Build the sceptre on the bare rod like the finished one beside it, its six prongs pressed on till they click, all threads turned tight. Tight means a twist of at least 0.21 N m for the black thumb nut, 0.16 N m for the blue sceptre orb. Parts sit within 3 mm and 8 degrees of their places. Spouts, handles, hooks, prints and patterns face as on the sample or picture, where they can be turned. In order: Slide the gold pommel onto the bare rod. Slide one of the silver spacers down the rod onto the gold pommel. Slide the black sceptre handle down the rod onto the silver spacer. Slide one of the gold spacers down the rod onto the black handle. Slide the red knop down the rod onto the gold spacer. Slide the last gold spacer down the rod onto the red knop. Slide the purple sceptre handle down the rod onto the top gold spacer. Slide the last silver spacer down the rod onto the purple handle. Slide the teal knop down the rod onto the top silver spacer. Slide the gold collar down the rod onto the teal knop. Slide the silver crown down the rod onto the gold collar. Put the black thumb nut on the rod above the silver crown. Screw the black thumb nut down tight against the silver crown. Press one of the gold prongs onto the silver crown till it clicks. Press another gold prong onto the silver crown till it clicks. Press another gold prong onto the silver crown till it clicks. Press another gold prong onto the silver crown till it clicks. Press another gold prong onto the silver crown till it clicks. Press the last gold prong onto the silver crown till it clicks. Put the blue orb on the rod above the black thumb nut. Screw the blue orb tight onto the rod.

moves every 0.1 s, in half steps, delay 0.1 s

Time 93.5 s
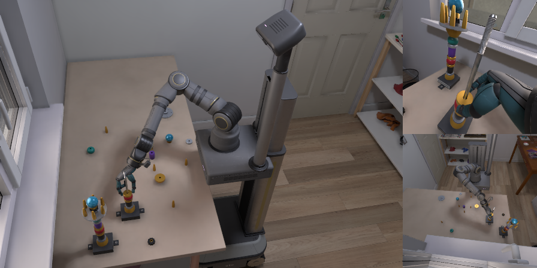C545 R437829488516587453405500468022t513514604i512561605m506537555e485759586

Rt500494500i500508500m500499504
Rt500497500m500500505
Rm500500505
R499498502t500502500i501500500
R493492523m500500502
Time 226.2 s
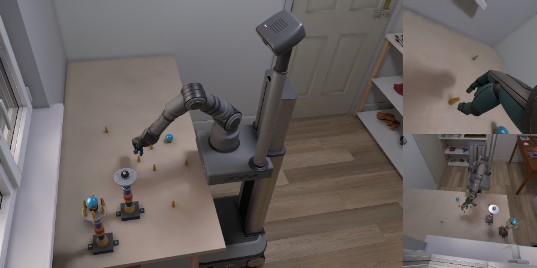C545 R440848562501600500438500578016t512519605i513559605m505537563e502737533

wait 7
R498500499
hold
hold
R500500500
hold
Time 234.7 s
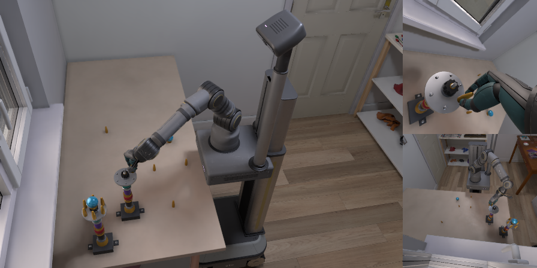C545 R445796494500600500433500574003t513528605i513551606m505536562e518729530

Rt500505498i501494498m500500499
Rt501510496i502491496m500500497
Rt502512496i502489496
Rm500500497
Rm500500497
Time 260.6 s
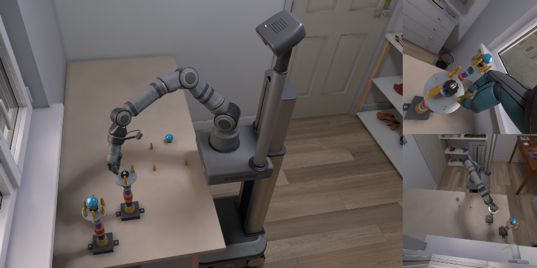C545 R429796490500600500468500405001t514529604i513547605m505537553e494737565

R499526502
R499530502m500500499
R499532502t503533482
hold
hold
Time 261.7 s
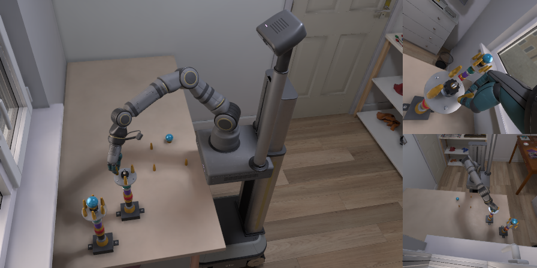C545 R429797490500600500468500405000t514530604i513547605m505538553e494737565

R499492502
hold
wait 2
Rt501518493i503482492
Rt499500500i500499500
Rt500499500i499501500
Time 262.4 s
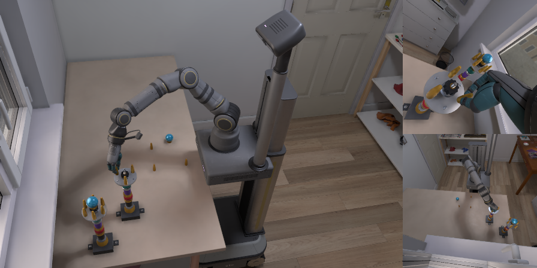C545 R429796490500600500468500405002t514528604i515548605m505538553e494737565

R502496501500498500500t500499500i499501500
Rt500499499i499501499
Rt500498499i500502499
R499500502t499495500i499506500m500499504
hold
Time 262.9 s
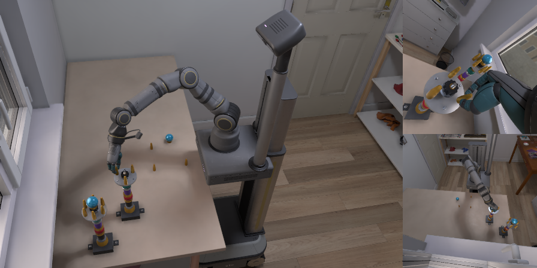C545 R429796490500600500469500405007t514525604i513552605m505537553e494737565

R499482502t499497501m500499507
R499452502
R497428507500508500500t500496500i500504500m500501503
R497422518501518503500t500497500m500500502
R493438532501532503500m500500502
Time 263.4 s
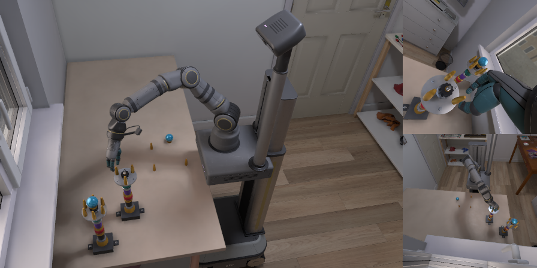C545 R429789490500600500468500405014t513521604i513558605m506537560e495736565

R491464542502542505500
R488490549502548505500
R489506552502552505500m500500501
R488514554503552503500
R490518554505554504500
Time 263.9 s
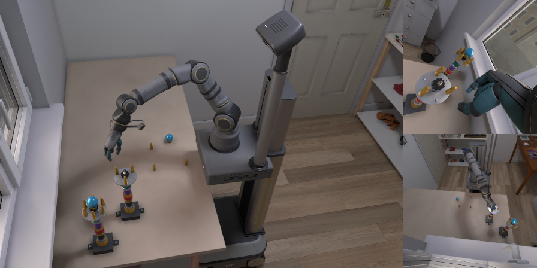C545 R427784499497600502439500421016t513519604i513560605m506536562e506727564

R490522556505552504500
R491526557505552504500
R493526558505552504500
R495528559505554504500
R496530561505554504500
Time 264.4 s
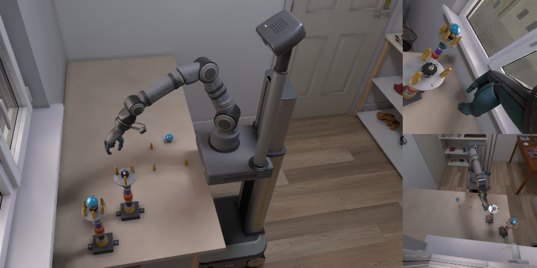C545 R426789511496600507415500447016t513519604i513560605m506536562e514723561

R498532562506554502500
R499534565506552502500
R501534565506552502500
R502536568504554502500
R505536571504554502500
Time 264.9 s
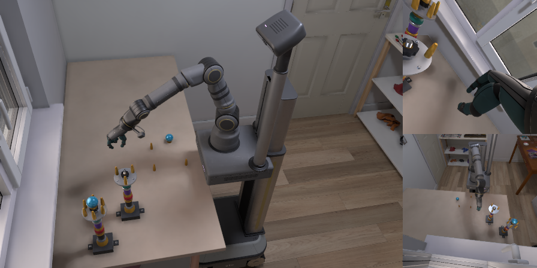C545 R426795522498599511403500476016t513519604i513560605m506536562e518721558

R508538575504554500500
R512538576504554500500
R516538580503554499500
R519540584502554501500
R522540587502554501500
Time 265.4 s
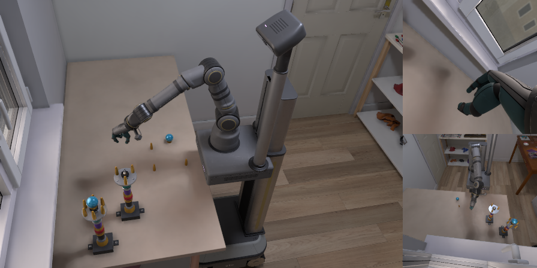C545 R428802536502599513401500512016t513519604i513560605m506536562e519721556

R525540591502552501500
R528540594500552500500
R533538598500552500500
R535538603500554500500
R540538608498554499500
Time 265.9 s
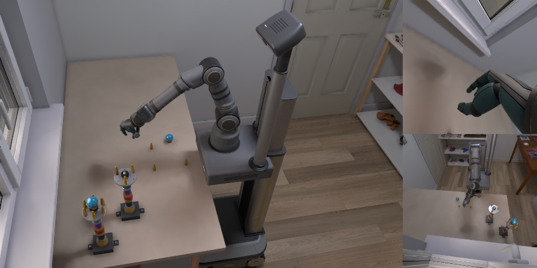C545 R434810554506599512411500546016t513519604i513560605m506536562e519721557

R544540612497554501500
R548540618497554501500
R552540624497554503500e499500523
R556540630498552504500
R559540633498552506500
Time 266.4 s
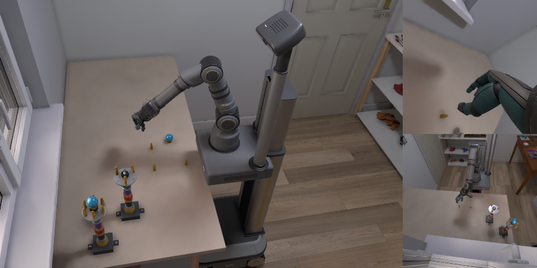C545 R444819578508599506436500577016t513519604i513560605m506536562e519721560

R562538636498550506500
R563536635498548506500
R564536637498546506500
R565536635498544506500
R565534635498542506500
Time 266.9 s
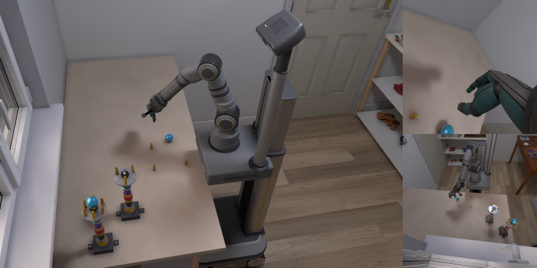C545 R456826604506600502464500593016t513519604i513560605m506536562e517722565

R567532636498542506500
R567532636500540506500
R568532634500540506500
R565532631500538506500
R559528618500534504500
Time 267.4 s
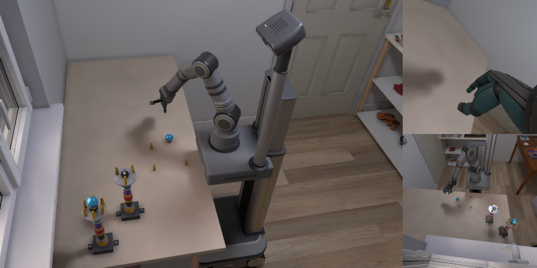C545 R469833630502600499490501600016t513519604i513560605m506536562e512725573

R549522596500526504500
R532514568501518503500
R519508538
hold
hold
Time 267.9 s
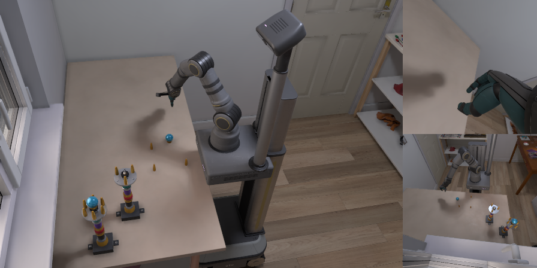C545 R476836643500600499503501600016t513519604i513560605m506536562e509728578

hold
hold
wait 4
R498500499 B500502500
B499509500
B499521500
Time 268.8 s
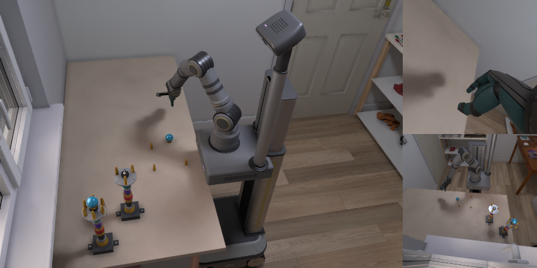C545 R476836643500600499503501600016t513519604i513560605m506536562e509728577

R500498496 B498534501
R500496494 B498545501
B497553501
B497561501
B496567502
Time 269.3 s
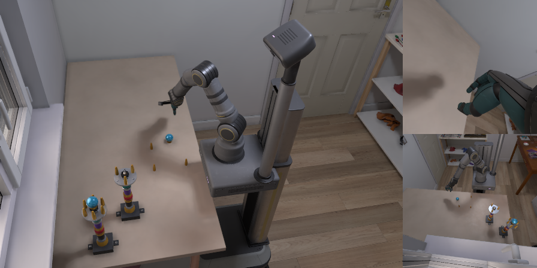C545 R481836624500600499503501600016t513519604i513560605m506536562e513728561

B496572502
B496573501
B496573501
B496571501
B496567501
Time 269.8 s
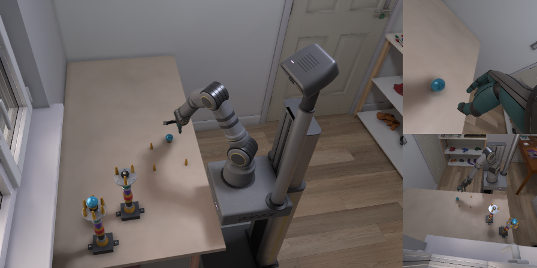C545 R490836586500600500502500600016t513519604i513560605m506536562e524728521

B496561501
B497552501
B498543501
B499532501
B499521501
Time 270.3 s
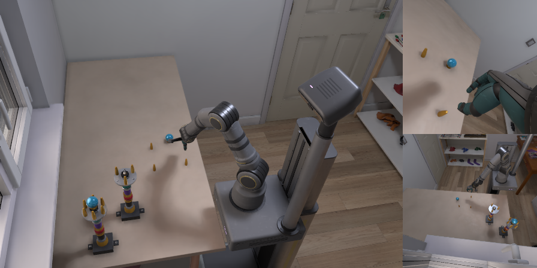C545 R496836563500600500502500600016t513519604i513560605m506536562e529728499

B499510500
hold
hold
hold
hold
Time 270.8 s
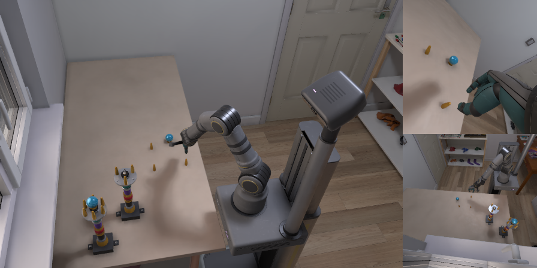C545 R497836559500600500502500600016t513519604i513560605m506536562e531728494

hold
R501530498
R501560498
R502580496
R501578498
R501554498
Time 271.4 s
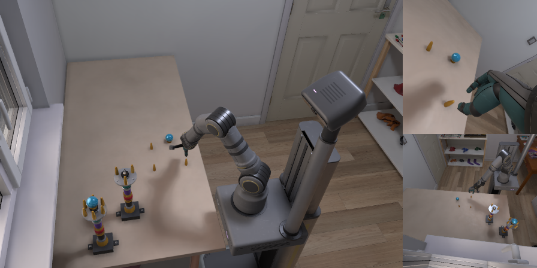C545 R497844559500600500502500600016t513519604i513560605m506536562e523734494

R501530498
hold
hold
hold
hold
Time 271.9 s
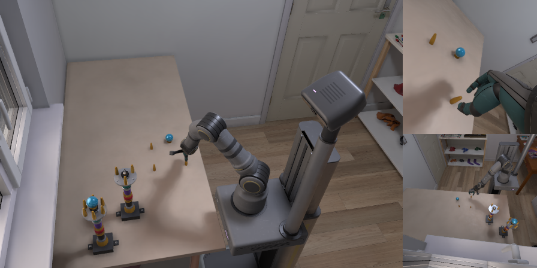C545 R498849559500600500502500600016t513519604i513560605m506536562e519737494

hold
R500520506
R498542510e467536506
R498558510e460548512
R500560506t500503500i500497500e470544520
R501544503502500501500t500505500i500495500
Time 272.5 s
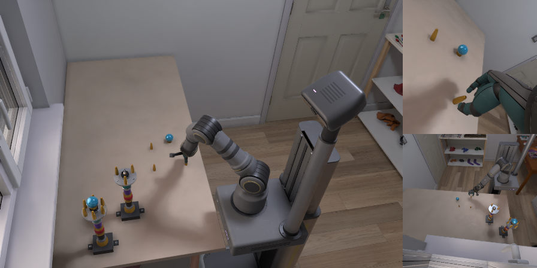C545 R498857560500600500502500600015t513520604i513559605m506536562e514743495

Ri500495500
Rt500504500i500495500
Rt500504500i500495500
Ri501495500
Rt500504500i501494500
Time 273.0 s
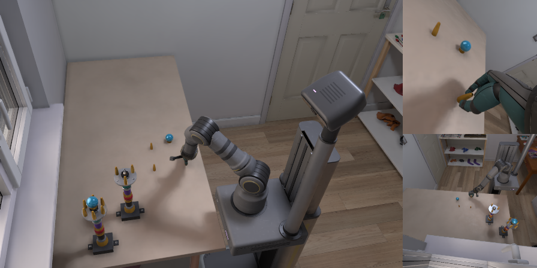C545 R498860560500600500502500600005t513526604i513551606m506536562e513745497

Rt500504500i501494500
Rt500501500i500498500
Rt500504499i500495498m500500499
Rt500509497i501491496m500500497
R496484498t501511496i502490496
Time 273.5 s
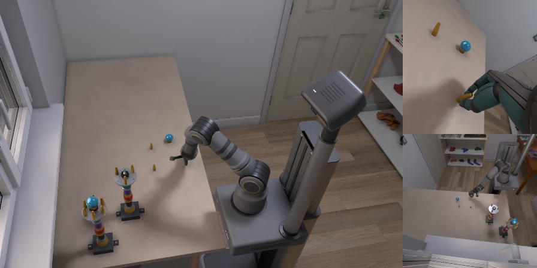C545 R498860560500600500502500600002t513527605i513548605m506536561e513745497

R492454494m500500497
R480420481501496498500t501511496i502489496m500500497
R466394462499492497500t501511497
R450382444500488496500m500500497
R440380432498484495500
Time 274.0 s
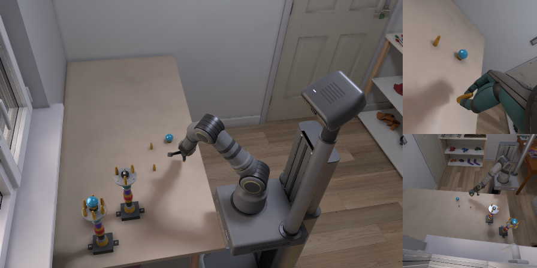C545 R494848557500600501499499600001t513528604i514548605m506536557e518738493

R432382424499482493500
R429384421499482493500m500500498
R427386420500480494500
R428388418500480496500
R426388417500480496500m500501498
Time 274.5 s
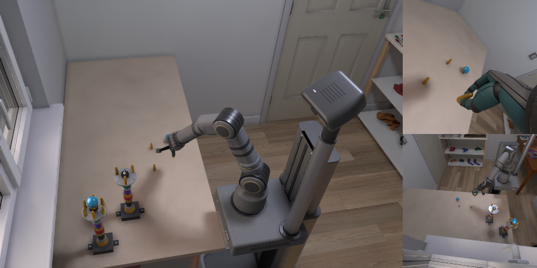C545 R480823541504600501486499599001t513528604i514548605m506537554e535724486

R427390415500480496500
R425390415500480496500
R426392413501478498500
R427394411501478498500
R426398408500476500500
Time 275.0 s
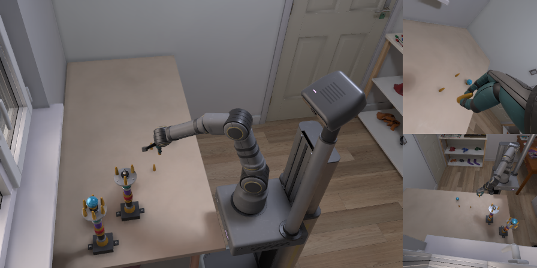C545 R467804526506600502474500597002t513528604i514548605m506538553e540721482

R424400406500476500500
R423406403497474501500
R421414398497472501500
R419424393497470503500
R416444389498468504500
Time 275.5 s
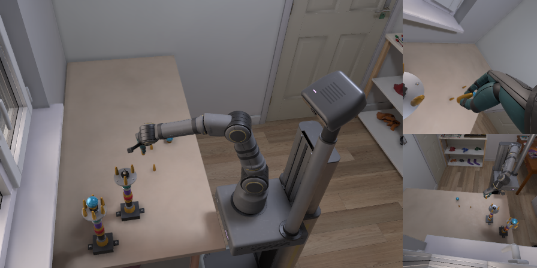C545 R452785508505600503458500591002t513528604i514548605m506538553e540721479

R412468383498464506500
R412504388497464507500
R417542398495464507500e447528493
R434568420496470505500
R456576449496480505500
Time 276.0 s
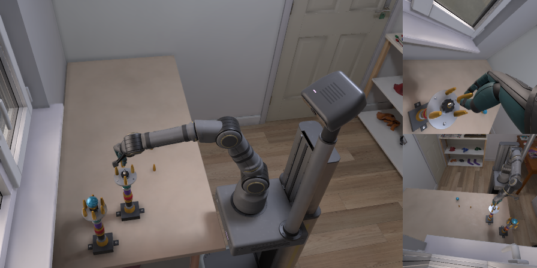C545 R435783487502600502438500579002t513528604i514548605m506538553e532725476

R477562473
hold
R497518497499498502500
hold
hold
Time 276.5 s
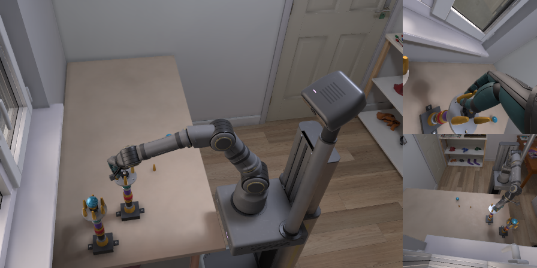C545 R431793482500600500433499575002t513528604i514548605m506538553e526728475

hold
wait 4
R499506502
R499512502
R499518502
R500520500
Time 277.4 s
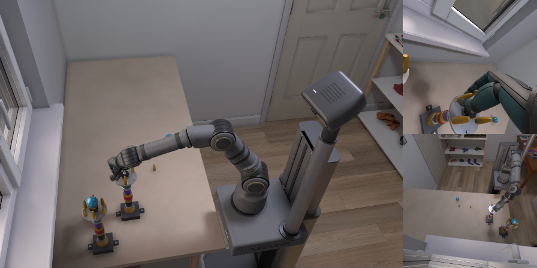C545 R431794482499600500433499574002t513528604i514548605m506538553e526728475

hold
hold
hold
hold
R499506502t503515495i502486495
R499512502t504525488i504476488m500500501
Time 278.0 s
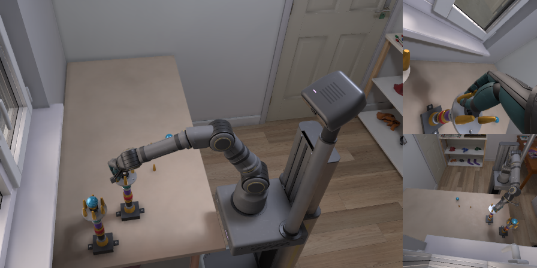C545 R431796482499600500433499574002t513528604i514548605m506538553e526728475

R499518502t505534481i507468480
R500524500t505534481i507467479
R500528500
R500532500m500500499
R497532501
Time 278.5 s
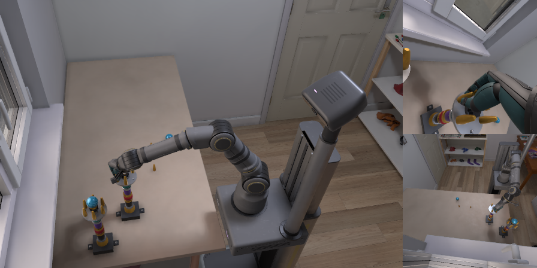C545 R431797482498600500433499574000t513530604i514548605m506538554e526728475

hold
hold
R497528501
R499520502
R499510502
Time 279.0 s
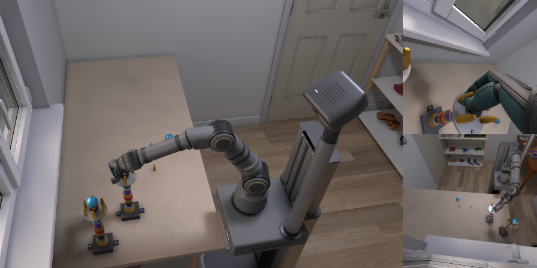C545 R431797482498600501433498574000t513530604i514548605m506538553e525729475

R499500502
R500492500
R500492500
hold
R500494500
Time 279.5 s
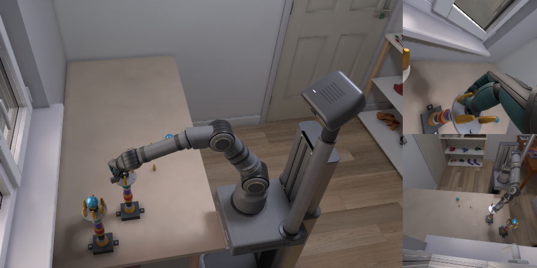C545 R431796482500600500433499574000t513530604i514548605m506538553e526728475

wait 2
Rt502518493i503481492
Rt500501500i500499500
R500494500500498500500t500499500i499501500
Rt500499500i499501500
Rt500499499i499501499
Rt500498499i500502499
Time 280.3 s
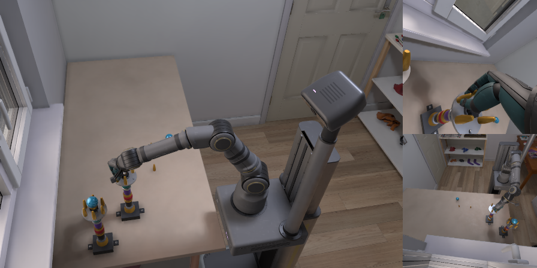C545 R431796482499600500433499574004t513528604i513550606m506538553e526728475

Rt500494500i499506499m500499504
Rt500495501i500506500
Rt500497501i500504500m500500507
Rm500500505
R501502503m499500504
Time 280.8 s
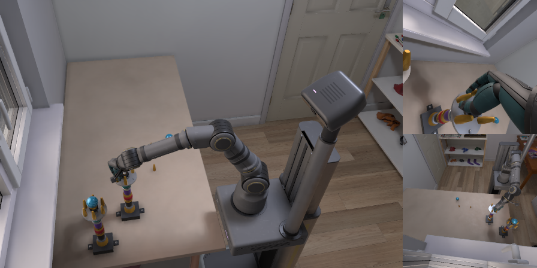C545 R431796482499600500433499574011t513522604i513556605m506537558e526728475

hold
Rm500500502
hold
hold
R500470500
R500440504t500497500i500503500
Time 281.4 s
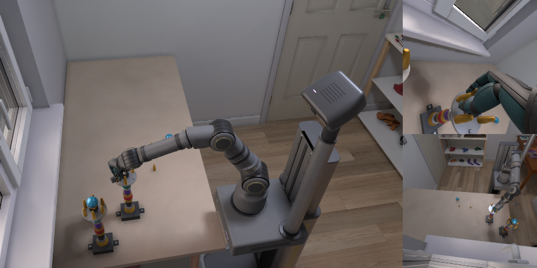C545 R431796482500600500433499574011t513522605i513557605m506536562e526728475

R501418529500498500500
R504424558t500497500
R508456594498494499500
R511494619500492500500
R516528634500490500500
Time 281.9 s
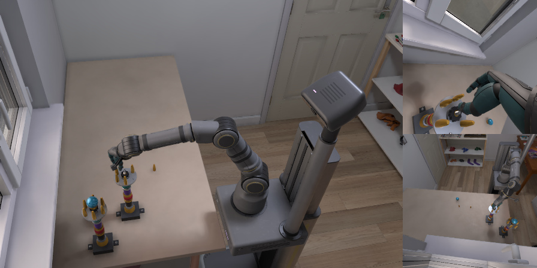C545 R432784488500600500432499573016t512519605i513559605m506536562e530726477

R518548638500490500500
R519562636500490500500
R523570631500490500500
R525576627500490500500
R526580626500490500500
